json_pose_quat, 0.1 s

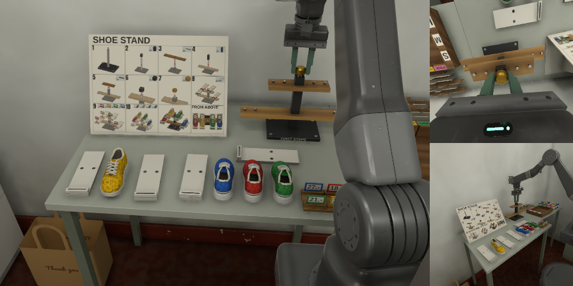R 681 40 212, 0 0 -100, 9 100 0, 29. Base. Camera -324 223 687, 80 5 -60, 6 -100 0
{"arm": {"position": [0.681, 0.040, 0.212], "rotation": [0.000, 0.044, 0.999, -0.002], "gripper": 0.029}, "base": [0.000, 0.000, 0.000]}

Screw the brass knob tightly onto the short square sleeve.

{"arm": {"position": [0.681, 0.039, 0.212], "rotation": [0.000, 0.047, 0.999, -0.002], "gripper": 0.019}}
